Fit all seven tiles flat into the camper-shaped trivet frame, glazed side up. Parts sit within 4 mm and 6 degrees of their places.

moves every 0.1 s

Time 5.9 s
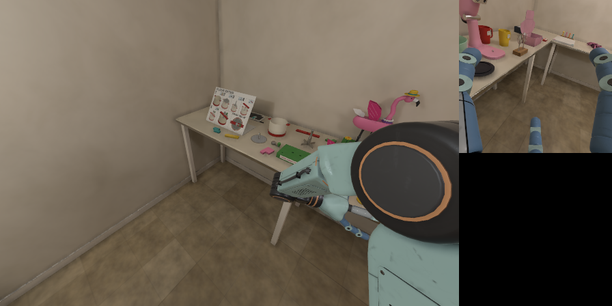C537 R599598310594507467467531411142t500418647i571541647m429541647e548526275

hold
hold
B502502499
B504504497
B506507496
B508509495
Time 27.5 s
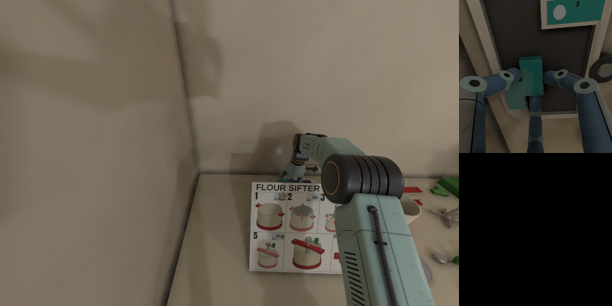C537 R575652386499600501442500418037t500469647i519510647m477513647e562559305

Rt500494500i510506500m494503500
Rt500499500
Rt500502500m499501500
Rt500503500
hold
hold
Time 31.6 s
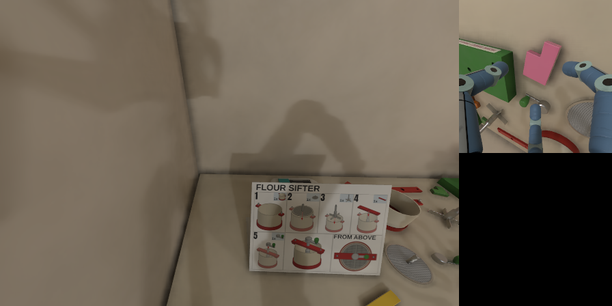C537 R679640276544590504420537548080t500452647i541524647m459524647e588525255

hold
R500500500499500501500
R504504501497500506500
R508509503494501512500
R511513504493501519500
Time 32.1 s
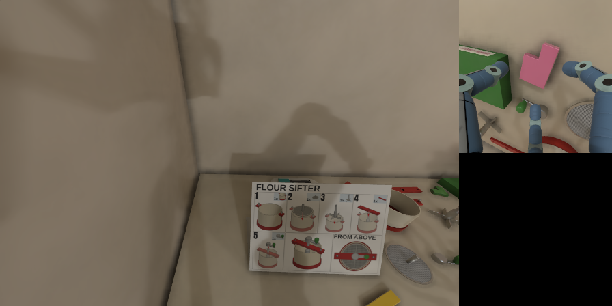C537 R680642276533595498417530547080t500452647i541524647m459524647e593527256

R513515505494500523500
R512518504499499523500
R509519503505499520500
R504517501505500512500
R501514500
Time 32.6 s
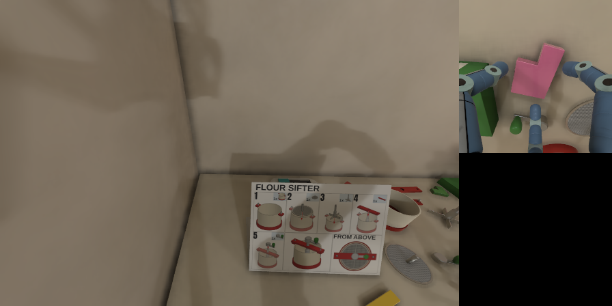C537 R684652278500600499411500546080t500452647i541524647m459524647e612542259

R499508500
hold
hold
hold
R500501500t500505500i496498500m504498500
R500502500
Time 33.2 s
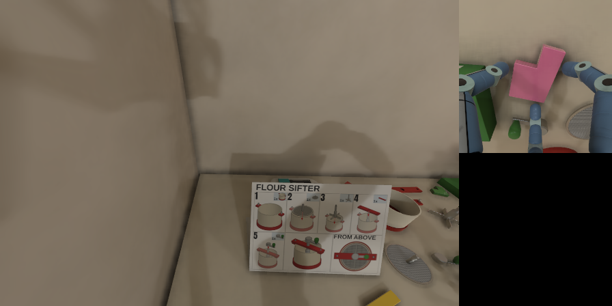C537 R684653278500600499411501546076t500454647i540523647m460523647e613543259

R500502500t500505500i496498500m504498500
Rt500505500i496498500m504497500
Rt500505500i496498500m504497500
Rt500505500i496498500m505497500
Rt500500499i500499500m505498500
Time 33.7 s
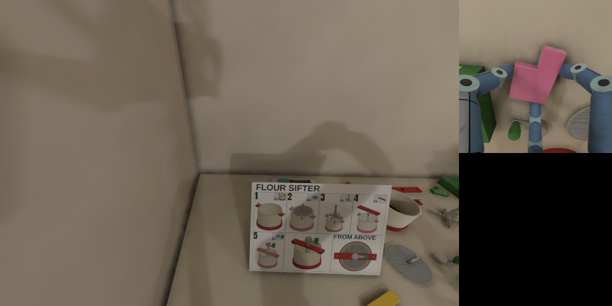C537 R684654278500600499411501546065t500460647i536521647m466519647e613543259

Rt500499500m505498500
Rt500504499i496497499m503498499
Rt500509498i491495498m506496498
Rt500510498i491495498m506495498
Ri492494498
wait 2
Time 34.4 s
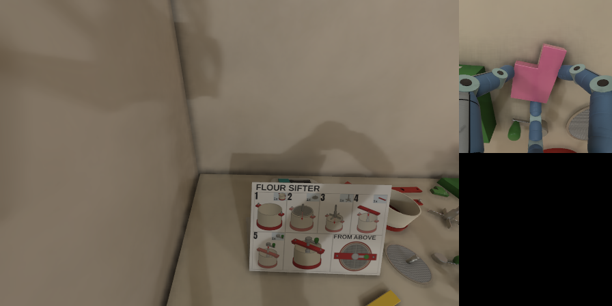C537 R684654278500600499411501546060t500461646i534521646m469518646e613543259

R500496500
R500492500
R500485500i494493498
R498479502500499499500
R491472512499498493500
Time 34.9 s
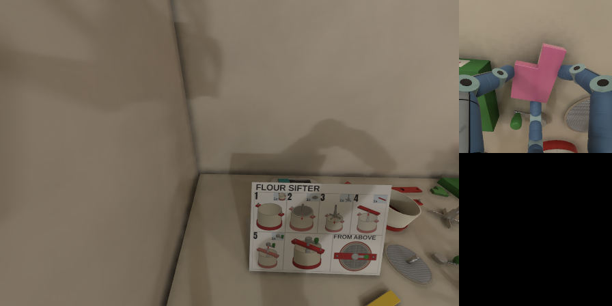C537 R684648278501600500411501545060t500461646i534520646m469518646e610540258

R483469524497497487500
R476468535498496483500
R474471542501496482500
R472472546505495485500
R473475546509495490500
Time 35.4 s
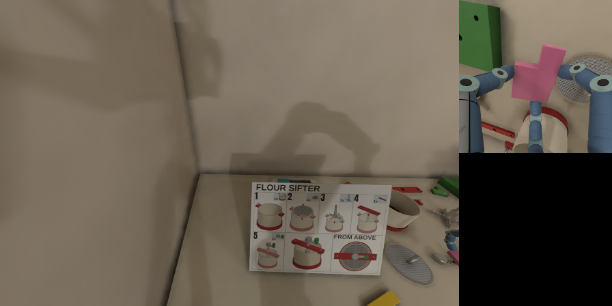C537 R672631297530595502412527539060t500461646i534520646m469518646e587527261

R475477546510495493500i494492499m504495499
R476478547509495495500
R476479550507496498500
R477481551506497500500
R477483550505497501500
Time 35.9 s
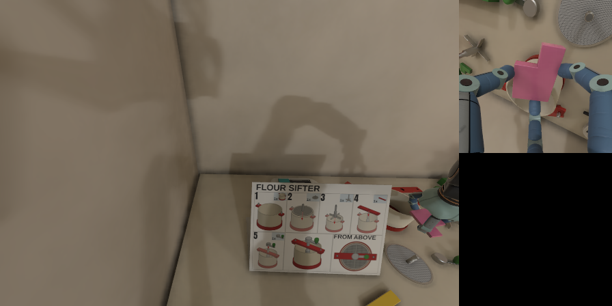C537 R659619325536591518411528537060t500462646i536519647m469516646e577523262

R477484551504497503500i492492498m503497499
R475486552503497504500
R474489551502497505500
R471492550501498505500
R468495549501498505500
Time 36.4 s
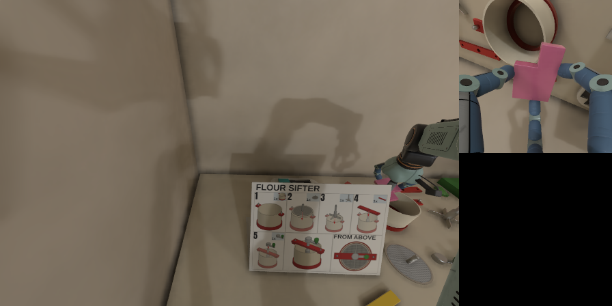C537 R645613353529593523408520534060t500462646i536519647m469516646e576528272

R465501545502498505500
R461506540503499505500
R456512534503499504500
R452517528504498504500
R451521521504498504500
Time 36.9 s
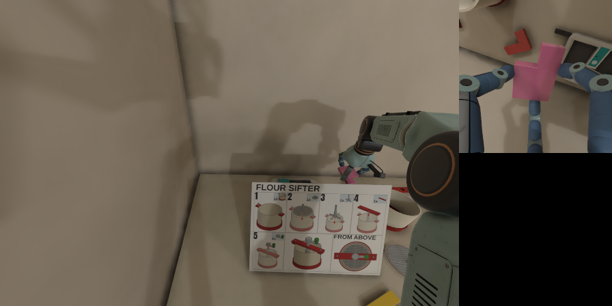C537 R622618374521594528406512532060t500462646i536519647m469516646e572533281

R449523516504499504500t500507499i491492497m503499499
R449523511502499505500
R449523508500499505500
R447524507497499506500
R447522507494500507500
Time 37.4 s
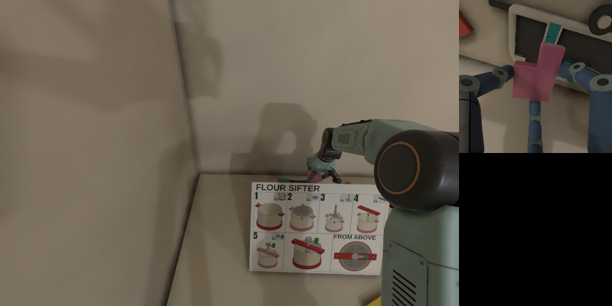C537 R593631380512595529405503530060t500461647i535519646m469517646e564535285

R446521506489500507500
R447519505486499507500
R453519504485499506500
R460520504486500505500
R474518503490500504500
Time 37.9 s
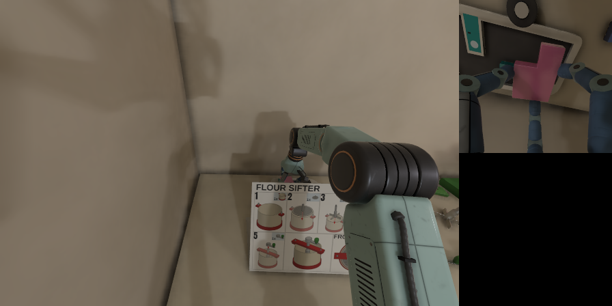C537 R566642382502600506405500530060t500461647i535519646m469517646e557547298

R486516501494500502500
R496509500
hold
R500499500
hold
hold
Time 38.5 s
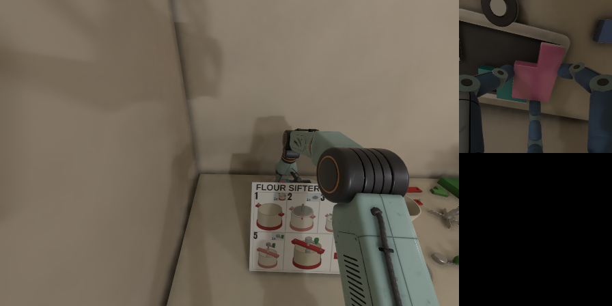C537 R562646382500600500405500530060t500461647i535519646m469517646e556552301

R499501500500502500500
R499503501499504500500
R499504501
R499504501500501500500
R500504500
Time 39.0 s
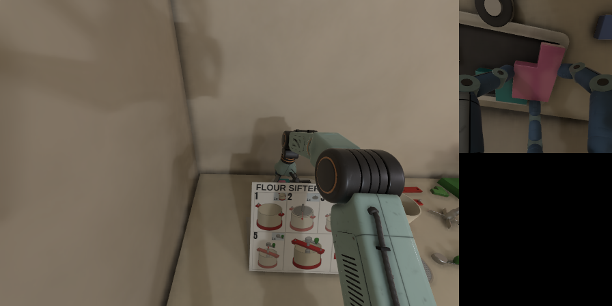C537 R562648383500600499406500534060t500461647i535519646m469517646e556553302

R500504499
R501504500
R502503500500501500500
R502502500
R501501500
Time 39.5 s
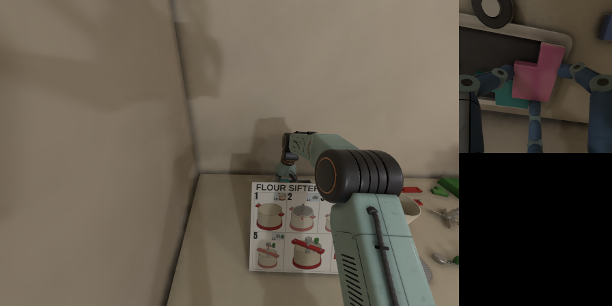C537 R562650383500600500406500535060t500461647i535519646m469517646e557554302

R500503500
R500504501
R499503501
R499500502
R499499501
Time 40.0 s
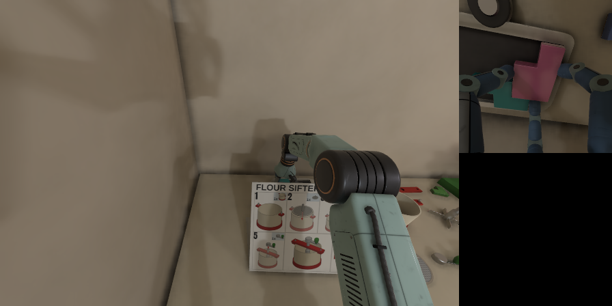C537 R562651383500600500406500535060t500461647i535519646m469517646e556555303

hold
hold
Rt500504499i496496499m501499500
Rt500501500i500500501m500501500
Rt500498500i502501500m498501500
Rt500496500i503502500m496502500
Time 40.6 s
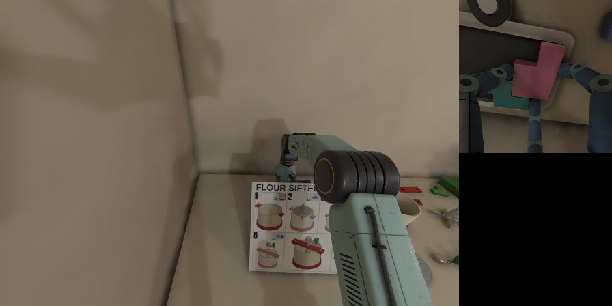C537 R562651383500600500406500535064t500459647i537520647m468517646e556555303

Rt500493499i506503499m492505500
Rt500495500i504503500m493505500
Ri501502500m495504500
R500501500
hold
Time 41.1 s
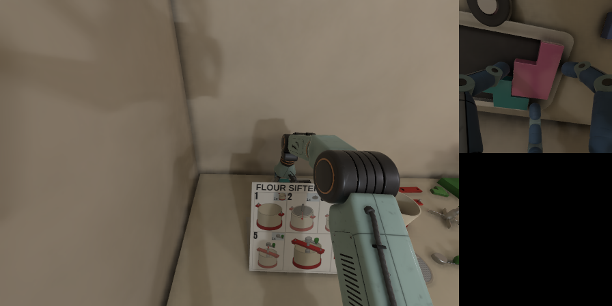C537 R562651383500600500406500535076t500454647i540523647m461522646e556555303

hold
hold
R500493500t500512500i490494500m510495500
R500486500t500504500i496498500m504498500
R501477499501501500500t500504500i497498500m503499500
R502469497502503500500t500505500i495497500m504498500
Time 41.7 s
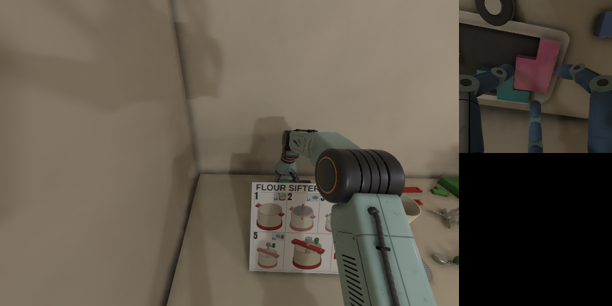C537 R562647383500600500406500535064t500460647i535520647m466520646e556552301

R504457493506506499500i496497500
R507448488509510499500i496497500
R509443483511513499500t500504499i496498499m504498499
R510444481511514500500t500501500i499500500m501499500
R511445478512516500500
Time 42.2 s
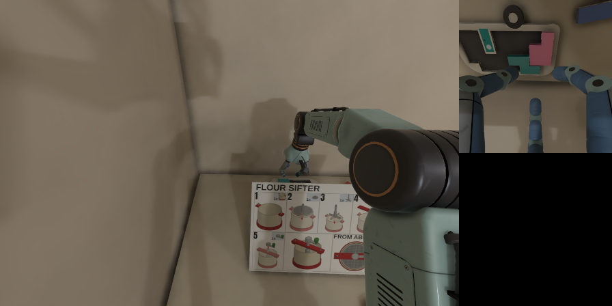C537 R566618377503598517415493552052t500467647i530517646m470517646e556532283

R512446475512516501500t500499500
R513447471511516502500
R514451469510516502500
R514454465508516502500
R514457461506516502500
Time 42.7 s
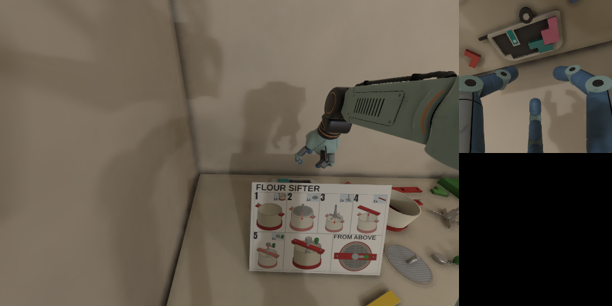C537 R574590361508593536435478573053t500466647i530517647m470517646e554516253

R514463457504516502500
R516468452503516502500
R517478448501517503500
R517489445501519503500
R517504445501520503500
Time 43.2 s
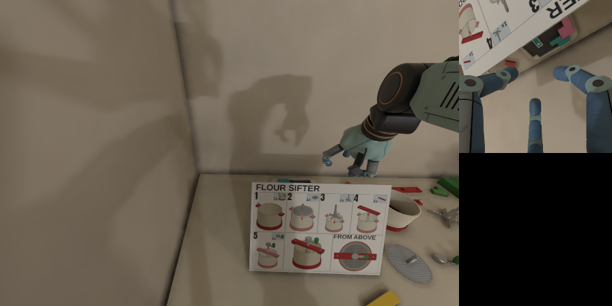C537 R583575334515591538463470588053t500466647i530517647m470517646e547511227

R518516446501521503500
R517528450501521503500
R516536454501521502500
R516541458501521502500
R515543462500520503500
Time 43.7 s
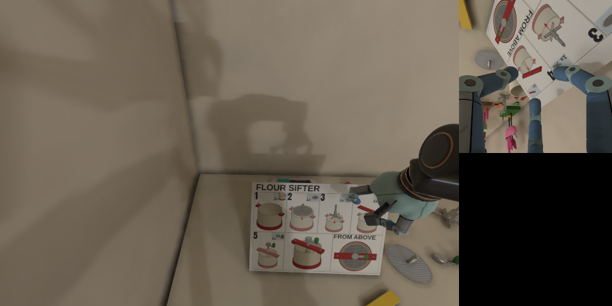C537 R591588310524591535497465594053t500466647i530517647m470517646e537513211

R515546463499519504500
R515545466497518504500
R516546467495519505500
R517547469492519507500
R518549469489519509500
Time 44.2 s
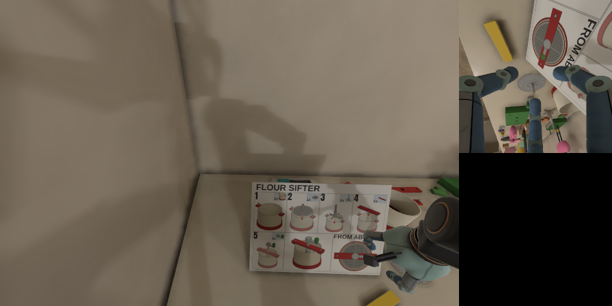C537 R601616288525595519537473589053t500466647i530517647m470517646e535513219

R519547472489518510500
R517543475492516515500
R515538479496513518500
R511530486497508514500
R506521493497504507500
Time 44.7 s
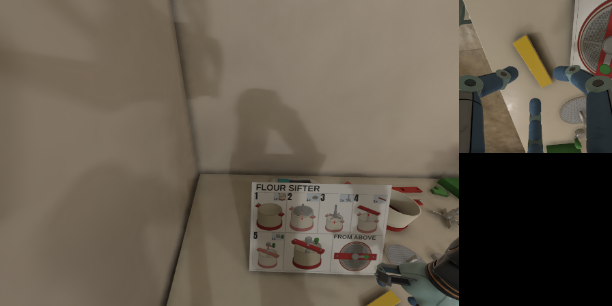C537 R608638275501600502563498578053t500466647i530517647m470517646e554513242

R502510497498502502500
hold
hold
hold
R501508500
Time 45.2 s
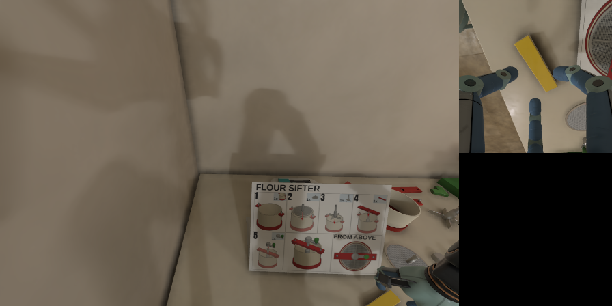C537 R609641274500600500564500577053t500466647i530517647m470517646e558514245

R502517500
R502521500
R502521500
R501518499
R500513499
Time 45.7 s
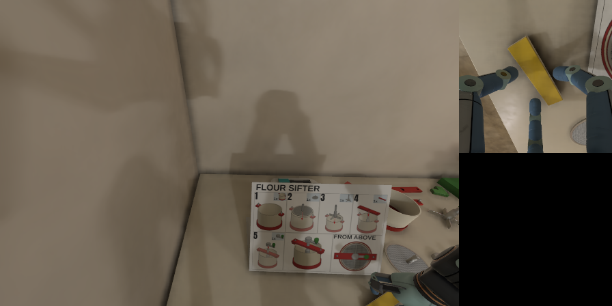C537 R610651274499600500564501577053t500466647i530517647m470517646e566516251

R500507500
R500502500
hold
hold
R499501500t500505500i496497500m504498500
hold
